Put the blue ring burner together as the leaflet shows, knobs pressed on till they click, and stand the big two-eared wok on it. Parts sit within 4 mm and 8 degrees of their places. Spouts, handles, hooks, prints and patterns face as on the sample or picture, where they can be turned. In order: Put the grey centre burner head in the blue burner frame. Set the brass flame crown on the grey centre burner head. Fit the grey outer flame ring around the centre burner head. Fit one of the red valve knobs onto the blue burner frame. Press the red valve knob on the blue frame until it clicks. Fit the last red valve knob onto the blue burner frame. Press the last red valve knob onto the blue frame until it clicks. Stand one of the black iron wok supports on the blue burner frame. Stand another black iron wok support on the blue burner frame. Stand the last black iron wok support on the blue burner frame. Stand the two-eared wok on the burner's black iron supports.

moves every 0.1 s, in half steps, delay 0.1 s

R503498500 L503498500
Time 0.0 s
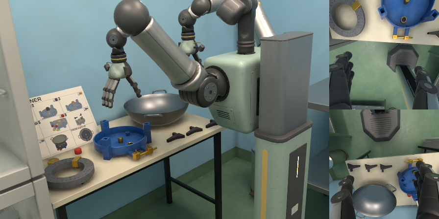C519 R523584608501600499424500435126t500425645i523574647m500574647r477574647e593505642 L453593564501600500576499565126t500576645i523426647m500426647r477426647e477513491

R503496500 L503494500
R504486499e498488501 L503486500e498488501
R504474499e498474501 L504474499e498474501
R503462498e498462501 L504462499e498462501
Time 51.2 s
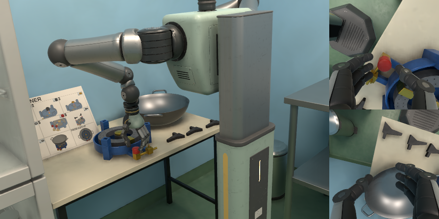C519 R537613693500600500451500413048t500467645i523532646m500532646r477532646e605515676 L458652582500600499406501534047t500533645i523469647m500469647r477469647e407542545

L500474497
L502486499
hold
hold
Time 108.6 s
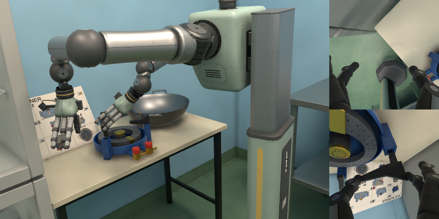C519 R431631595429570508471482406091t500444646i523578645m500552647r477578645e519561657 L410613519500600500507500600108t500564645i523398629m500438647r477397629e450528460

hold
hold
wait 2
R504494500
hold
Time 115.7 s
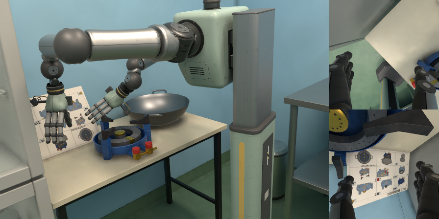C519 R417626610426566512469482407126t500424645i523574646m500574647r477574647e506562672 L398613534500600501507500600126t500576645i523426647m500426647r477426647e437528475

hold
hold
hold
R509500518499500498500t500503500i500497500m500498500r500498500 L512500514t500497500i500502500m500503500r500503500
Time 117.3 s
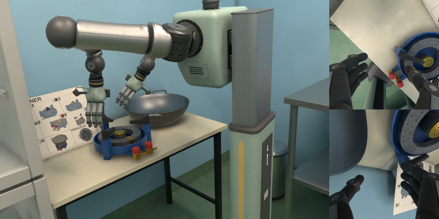C519 R442629666443582505476490403076t500448645i523540646m500542647r477542647e544550705 L425618574494600500507500600076t500552645i523459646m500459647r477459646e424520506

R549504610500494485500t500510500i500489500m500489500r500489500 L555508575501500502500t500490500i500512500m500512500r500512500e490490597
R549502610500494485500t500510500i500495500m500495500r500495500 L555508575502500504500t500490500i500505500m500505500r500505500
R549502610500494485500t500510500i500496500m500495500r500495500 L555508575t500490500i500505500m500505500r500505500
R549502610501494487500t500511500m500496500r500496500e531482507 L555508575502500504500t500489500
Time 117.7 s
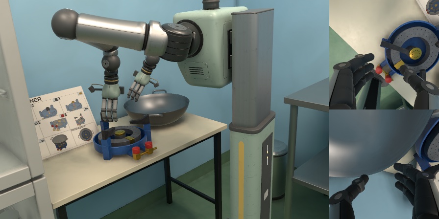C519 R453630690453588503480492402053t500459645i523528647m500530647r477530647e557546709 L437620591491600501507500600053t500541645i523472646m500471647r477471646e422517528

R549504610503494486500t500508500i500499500m500499500r500499500e521478504 L554508573t500495500i500501500m500501500r500501500
R551504609502494484500t500506499i500496499m500496499r500496499 L554508573502500504500t500494499i500504499m500504499r500504499
R550502607500494485500t500501500i500499500m500499500r500499500 L556510572t500499500i500501500m500501500r500501500e534494603
R548500608501494487500t500503500 L554508573502500504500t500496500e541484600
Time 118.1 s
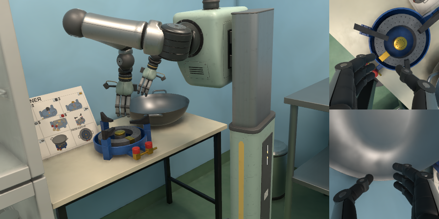C519 R464631715462593501484495401041t500468645i523526646m500527646r477527646e563542710 L449623608489599501506500600042t500533645i523474646m500474646r477474646e425518551

R549502609503494486500t500506499i500498500m500498500r500498500 L552508574502500504500t500497500i500501500m500501500r500501500e546494596
R548502608502494484500t500514497i500494499m500493499r500493499 L554508573502500504500t500488497i500505499m500506499r500506499
R547502604502494484500t500502500i500501500m500501500r500500501 L554508573t500498500i500499500m500499500r500499500
R546502602503494486500r500502501 L554508573502502504500t500500501
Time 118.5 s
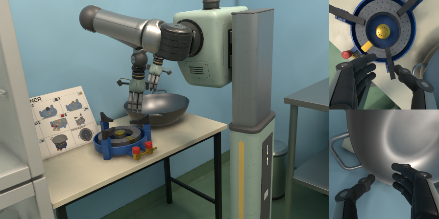C519 R475632739473596500489497401032t500474644i523523646m500524646r477524646e560539710 L460625625486599501506500600035t500528644i523476646m500476646r477476646e434517572

R543504595501494487500m500504501 L554510573i500497501
R534500572503496490500e418504475 L554514573502500504500
R521496546502498495500e436508476 L548518565
R511496521503500497500 L532524541502500504500
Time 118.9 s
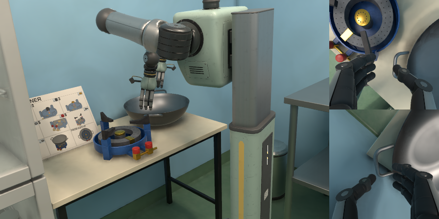C519 R484634759482598499493498400035t500473645i523525646m500526647r477526647e546540706 L472627642484599501507500600036t500528645i523474647m500474646r477474646e447521589

R505496502 L515528515
L503516503503500501500
hold
L498498496
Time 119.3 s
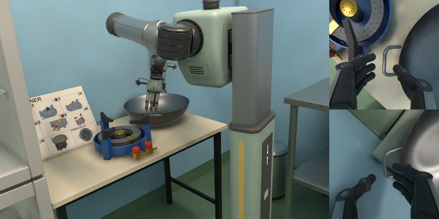C519 R485633763483599500494499400036t500473645i523525646m500526647r477526647e543540705 L477633648482598501507500600037t500528645i523474647m500474646r477474646e453525595

hold
hold
hold
R501498493
R501496491 L498498496
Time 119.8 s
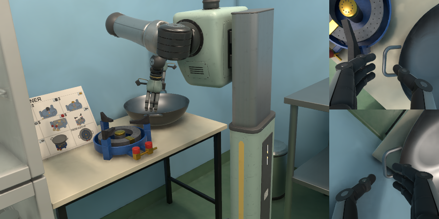C519 R485634763483599500493499400036t500473645i523525646m500526647r477526647e543540705 L476633648482598501507500600037t500528645i523474647m500474646r477474646e452525595

hold
hold
R504498494
hold
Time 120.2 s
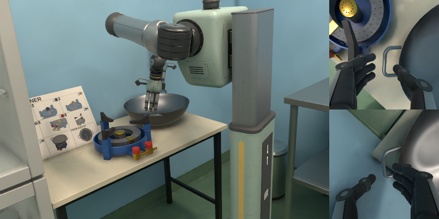C519 R485633762483599500493499400036t500473645i523525646m500526647r477526647e543540705 L476633648482598502507500600037t500528645i523474647m500474646r477474646e452525595

R502504495 L501504497
R500518496 L502518499
R500532496 L500530500
R500538496503500501500 L500536500
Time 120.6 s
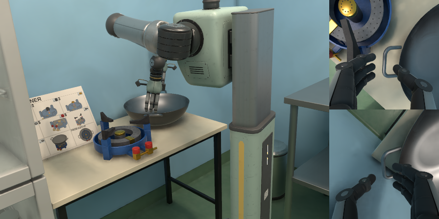C519 R485635762483599500493499400036t500473645i523525646m500526647r477526647e542541705 L476634648482598501507500600037t500528645i523474647m500474646r477474646e453526595

R500538496t500503500i500498500m500496499r500496499 L502536499499498498500t500496500i500503500m500503500r500502500
R502534495t500504500i500496500m500494499r500494499 L502530499t500494500i500505500m500504500r500504500
R500524496t500504500i500496500m500495500r500494500 L501524497500500500500i500505500m500505500
R500512496t500504500i500496500m500496500r500495500 L498514496t500494500i500505500m500504500r500504500
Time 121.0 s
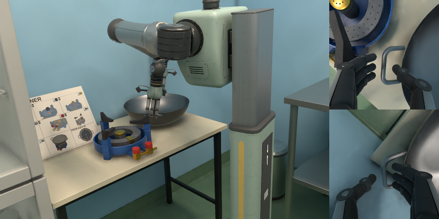C519 R485644762483598501493499400031t500475645i523524646m500524646r477523646e541547704 L476642648483599501506500600032t500526645i523476647m500476646r477476646e454532597

R500506496t500504500i500496500m500496500r500495500 L498508496t500494500i500505500m500504500r500504500
R502504495t500504500i500496500m500496500r500495500 L498506496t500495500i500505500m500504500r500504500
R501504493t500504500i500496500m500496500r500495500 L499506498t500495500i500505500m500504500r500504500
R502502495t500504500i500496500m500496500r500495500 L499504498t500495500i500505500m500504500r500504500
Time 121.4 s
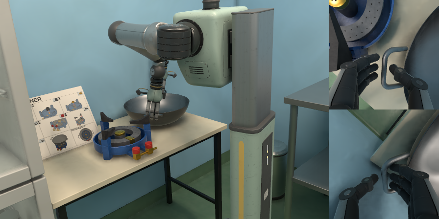C519 R484647762483598501493500400022t500479645i523519646m500519646r477517647e538549702 L476645648483598501506500600021t500519645i523482647m500481646r477480646e454534597

R502500495t500504500i500496500m500496500r500495500 Lt500495500i500505500m500504500r500504500
Rt500504500i500496500m500496500r500495500 Lt500495500i500505500m500504500r500504500
Rt500504500i500496500m500496500r500495500 Lt500495500i500505500m500504500r500504500
Rt500504500i500496500m500496500r500495500 Lt500495500i500506500m500504500r500504500
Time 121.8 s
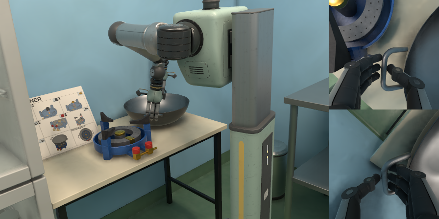C519 R484648763483598501493500400013t500483645i523515646m500514646r477511647e538550702 L476646648483598501506500600011t500514645i523488647m500485646r477485646e454534597

Rt500504500i500496500m500496500r500495500 Lt500495500i500506500m500505500r500504500
Rt500504500i500496500m500496500r500496500 Lt500495500i500505500r500504501
Rt500504500i500496500m500496500 Lt500496500i500501499m500505500r500504500
Rt500504500i500496500m500495500r500500499 Lt500500499m500505500r500505500
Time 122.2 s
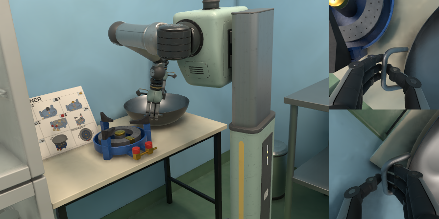C519 R484648762483598501493500400004t500488645i523510646m500510646r477506647e538550702 L476646648483598501506500600001t500509645i523493648m500490646r477489647e454534597

R502496495t500504500i500495500 Lt500498499i500503499m500502500r500503500
Rt500504500m500497500 Lt500490495i500508497m500503498r500504498
Rt500504498i500499499m500498499r500496499 L501498497t500480490i500512495m500508496r500508496
Rt500507496i500498498m500496498r500494498 Lt500474485i500516493m500512494r500511494
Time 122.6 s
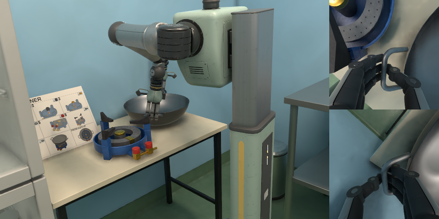C519 R484648763483598501493500400000t500491645i523505647m500507647r477507647e538550702 L476646648483598501506500600000t500508645i523493647m500493647r477494646e454534597

Rt500501499i500502500m500499499r500497500
R503494492t500501499i500501500m500497499r500496499 Li500516493m500513494
Rt500501500i500501501 Lr500501500
hold
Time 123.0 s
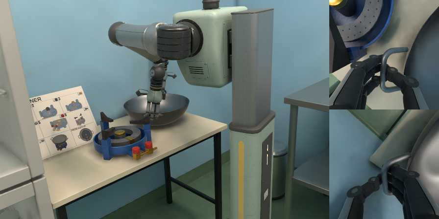C519 R484648762483599501494500400000t500492644i523505646m500507647r477506647e538549702 L476646649483599501506500600000t500503643i523497646m500491647r477503641e454534597

Rt500508497i500496499m500494498r500494498
Rt500515493i500493497m500490496r500490496 Li500512494m500515493r500502499
R504492494t500521487i500489495m500486493r500486493 L500494496
R499482487t500521487m500485493r500485493 L497482488
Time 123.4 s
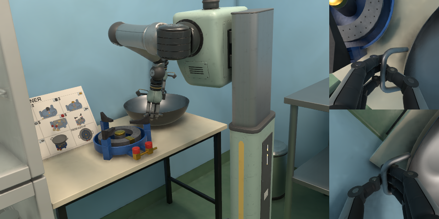C519 R484648762483599501494500400000t500495644i523501644m500507647r477505647e538549702 L476646648483599501506500600000t500503643i523498646m500491647r477504641e454534597

R493466477500502500500t500521487i500494497m500484493r500485493 L492468480
R486442465501502497500 L484446467501502497500
R481424454 L482424456e462446459
R479414448501500497500r500488494 L475416450501500497500r500503499e461440453
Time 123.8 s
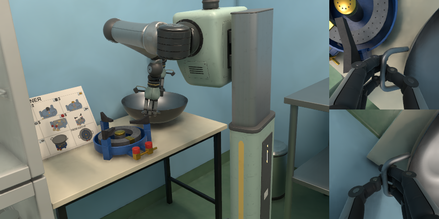C519 R481641758484599501493500400000t500496643i523498643m500508647r477502646e542545705 L473639644484599501506500600000t500502643i523499646m500491647r477503642e450530593

R479410448500500496500 L478420451500500496500e464444450
R478414451498500496500i500495497m500483492 L477422453i500510495e468446448
R476418452498502496500i500494497 L474422452498500496500r500503498e481430449
R477420449498502496500 L471424449498502496500e486428445
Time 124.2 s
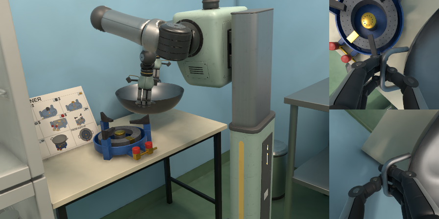C519 R476624748487599501494500400000t500496643i523498643m500508647r477502646e547534706 L467622634486599501506499600000t500502643i523499646m500490647r477503642e441517582

R480422446498504496500e485452489 L469428446498504496500e480442435
R487430436498508496500e494450492 L456436440498508496500r500504498e471458423
R492440428501514497500e506452493 L441444436499512498500e469468413
R501456418499520498500e516456496 L426458431499520498500e468478405
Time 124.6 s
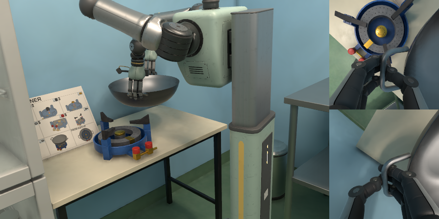C519 R472610736489599501489500401000t500496643i523498643m500508647r477501646e547524706 L459609623489599501510500599000t500502643i523499646m500490647r477503642e436504567

R510470409497524499500e520470501 L417472428499524498500e472484399
R515482405498528501500e518480501 L412484432500526500500t500479487i500509496
R517492404500530500500e514480498 L412490439498528501500r500504497
R517494404500528500500e506488500 L413492445498530501500e480520420
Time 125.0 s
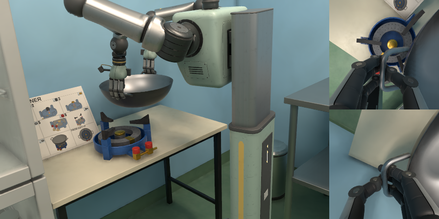C519 R474606718490599503471500404000t500496643i523497643m500508647r477501646e553517706 L440605608490599503528499596000t500502643i523499646m500490647r477503642e429500544

R516494403498528501500e498488496 L413492447498530501500r500505497e482522425
R515494399498528501500r500490495e490480491 L417494450500528500500m500517493e491514437
R513492395498528501500e480482489 L418492454500528500500e497508445
R512492391498530501500e471488488 L419492455500530500500e499508455
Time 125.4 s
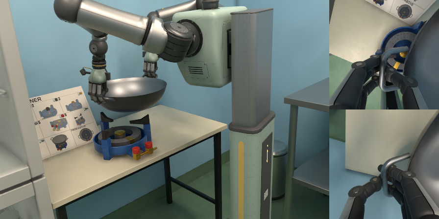C519 R477606697491599506452500412000t500496643i523497643m500508647r477501646e555514705 L420605597491600505547500588000t500501643i523498646m500489647r477503642e426504527

R509494390498530501500e459476480 L421492459498530501500e501506465
R506494389500530500500e448472474 L422492463499528503500e498512473
R506494389500528500500e441482472 L424492467501528502500r500506496
R503504402498524501500e439498473 L437502472500526500500i500509496
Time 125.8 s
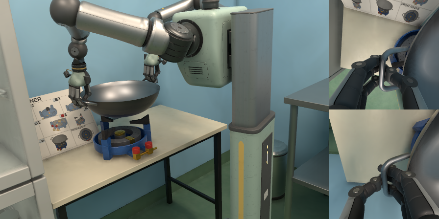C519 R479606673492599508434500425000t500496643i523497643m500508647r477501646e548509702 L402605588492599507565500576000t500501643i523498646m500489647r477502642e426506516

R502516419497520499500e443506476 L451512481498522501500e490530497
R501524450498514501500e457514485 L473520492499514503500
R502524478e475516493 L491522499r500506497
R504514494e488512498 L504512505
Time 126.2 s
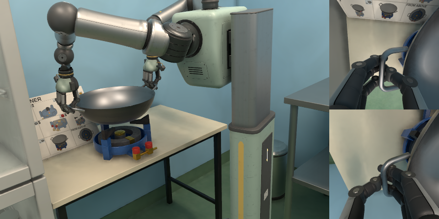C519 R479611659493599508425500434000t500496643i523497643m500508647r477501646e537510697 L392609583493599508574500567000t500500643i523498646m500489647r477503641e424512513

R504500500e495506498
Re497502499
hold
Rr500491496
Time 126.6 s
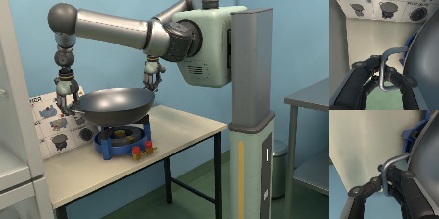C519 R479613658493599508425500434000t500496643i523497643m500508647r477501646e536511697 L392611583493599508574500567000t500500643i523498646m500489647r477503642e424513513

R502496499500502500500t500520487i500496498 L505498507502502499500
R503500501501502497500 L505506511r500507496
R505506502 L507512512501502497500
R505508502502502499500 L507516512
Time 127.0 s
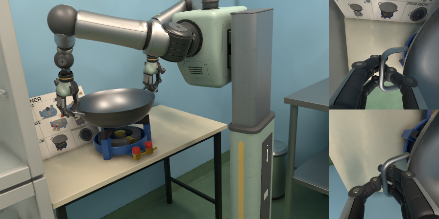C519 R479613659494599508425501434000t500496643i523497643m500508647r477501646e535511697 L392613584494599508575499566000t500500643i523498646m500489647r477503642e424514513

R504510500 L506514510i500508496
R502508499 L507508508
R502502499500500500500 L509500505
Rt500521487
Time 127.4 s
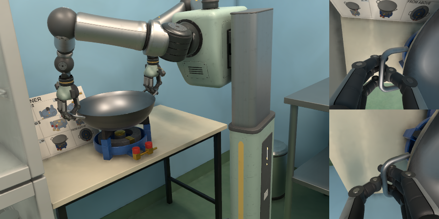C519 R479617659494599509424501435000t500496643i523496643m500508647r477500646e534513697 L391617585494599509575498566000t500500642i523499646m500489647r477504641e423516515

L508496503i500507497
hold
R502500499t500516491i500497499m500486494r500493497 L506502504t500485491i500505498m500515495r500504498
Rt500506497i500499500m500495498r500497499 Lt500494497i500502499m500506498r500501499
Rt500499500i500501500m500500501r500501500 Lt500501500i500499500m500501500r500499500
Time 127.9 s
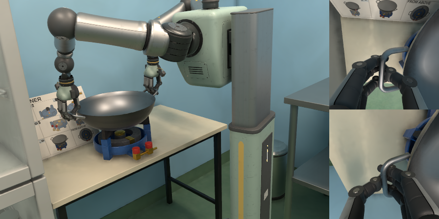C519 R479617659494599509424501435000t500496643i523496642m500508647r477499645e534514697 L391617584494599509575498566000t500499642i523500645m500488648r477505640e423516515

Ri500502500m500501500r500502500 Li500498501m500500499r500498501
Rt500499499i500502500r500502500 Lt500501499i500498500m500500499r500498500
Rt500500499i500502500r500502500 Lt500501499i500498500m500500499r500498500
Rt500498499i500504500m500502499r500504500 Lt500502500i500497500m500498500r500497501
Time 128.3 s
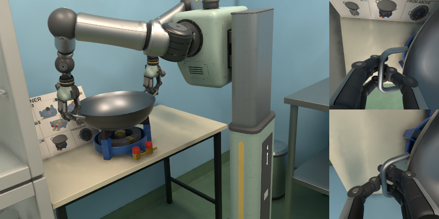C519 R479617659494599509424501435000t500494643i523497642m500510648r477501646e534514697 L392618585494599509575498566000t500502643i523498646m500486648r477503641e423516515

Rt500493500i500510501m500505499r500509500 Lt500508501i500490500m500495500r500490502
Rt500486501i500515503m500508499r500513501 Lt500513502i500487501m500493500r500485504
Rt500485502i500517504m500509500r500515501 Lt500516502i500486501m500491499r500482504
Rt500489502i500514503m500507500r500511501 Lt500514501i500490500r500486503
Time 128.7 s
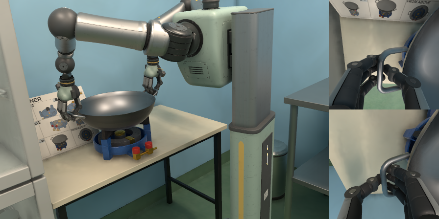C519 R479617659494599509424501435008t500488643i523506643m500514647r477509646e534514697 L392618585494599509575499566008t500508643i523490646m500482647r477494643e423516516

Rt500495501r500507500 Li500494500m500497499
Lt500508501r500496501
Ri500502500m500503500 Lt500508501m500502500r500498501
Rt500499500i500502500m500505500r500501500 L505496502t500509502i500498501m500501501r500498501
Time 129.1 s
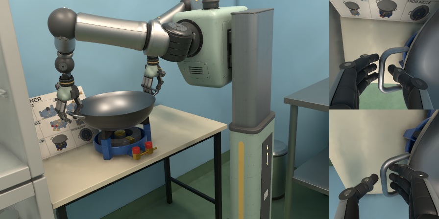C519 R479617659495599509424502435022t500479645i523519646m500518646r477520646e534514697 L392617585494599509575499566023t500517644i523481646m500477646r477481646e423516515

R502488499t500497500i500503500m500507500r500502500 L506484504t500511501i500497500r500497500
R502478499m500508501 L506470504i500498500m500501500r500498500
R504468500t500498500e507476495 L506460500t500513501i500496500m500497500r500495500
R504462500t500498500i500502500m500501500r500502500e510464492 L505452496t500514500i500493500m500494499r500493500
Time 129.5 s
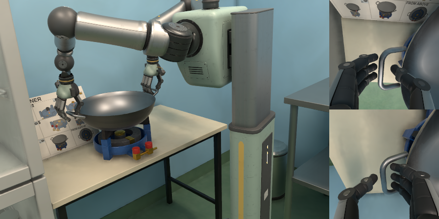C519 R479615659494599509424501435029t500477645i523522646m500523646r477521646e534513697 L392614585494599509575498566029t500524645i523478646m500478647r477478646e423515515

R508456499t500495500i500505500m500503500r500505500e512464493 L501440487t500513500i500490500m500490500r500490500
R513452501t500492500i500508500m500506500r500508500e520466496 L499432477t500508500i500489500m500489500r500489500
R523448504t500490500i500510500m500509500r500510500e530454494 L498440475t500506500i500488500m500488500r500489500
R532446504t500489500i500511500m500510500r500511500e538450493 L500454478t500507500i500488500m500488500r500488500
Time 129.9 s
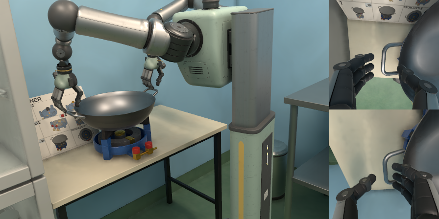C519 R481606659494599509424501435037t500472645i523526646m500527647r477526646e538505696 L392602583494599509575498566051t500538645i523469647m500469647r477469647e425510511

R529454503t500488500i500512500m500511500r500512500e535464496 L501472487
R522468502t500489500i500510500m500510500r500511500
R512482502r500507500
hold
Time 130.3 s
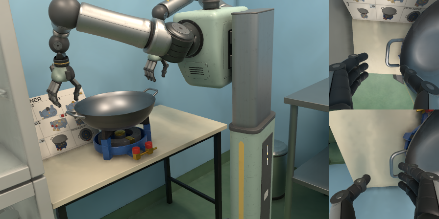C519 R486596660494599509424501435062t500460645i523540647m500539647r477539647e545497695 L391596579494599509575498566068t500544645i523458647m500458647r477458647e427507508

hold
Ri500501500
hold
hold
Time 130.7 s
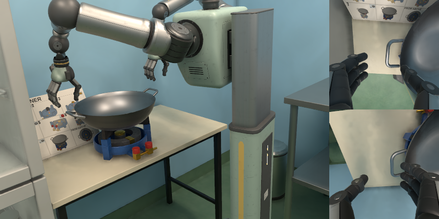C519 R486596660495599509424502435069t500456645i523542647m500542647r477543647e546496695 L391596580495599509575498566069t500544645i523457647m500457647r477457647e427507508

R503500501
R502502506 L503496503
hold
R503500503
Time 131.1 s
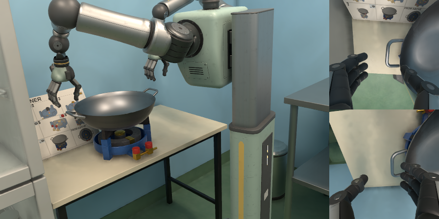C519 R486596660495599509424502435069t500456645i523543647m500542647r477543647e546497695 L391596580495599509575498566069t500544645i523457647m500457647r477457647e427507508

hold
L504498498
hold
hold
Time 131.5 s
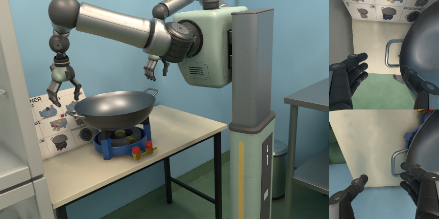C519 R486596661495599509424502435069t500456645i523543647m500542647r477543647e546497696 L392596580495599509575498566069t500544645i523457647m500457647r477457647e427507508

hold
hold
hold
hold
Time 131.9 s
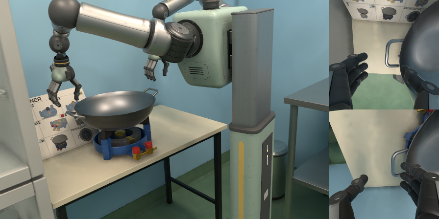C519 R486596661495599509424502435069t500456645i523543647m500542647r477543647e546497696 L392596580495599509575498566069t500544645i523457647m500457647r477457647e427507508

hold
hold
hold
hold
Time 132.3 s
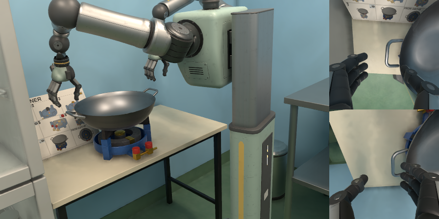C519 R486596661495599509424502435069t500456645i523543647m500542647r477543647e546497696 L392596580495599509575498566069t500544645i523457647m500457647r477457647e427507508

done
